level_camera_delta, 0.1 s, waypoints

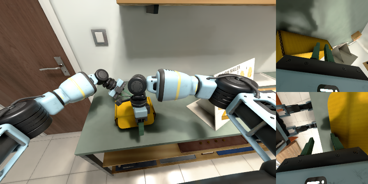R 9 410 208, 5 93 -38, -16 38 91, 56. L -56 421 422, 72 70 -2, 57 -57 59, 16. Base. Head -7 42. Camera 486, 0 67 74, 100 0 0

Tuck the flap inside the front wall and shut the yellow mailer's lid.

R500505485486500498501 L502500494 B500500500 E498500
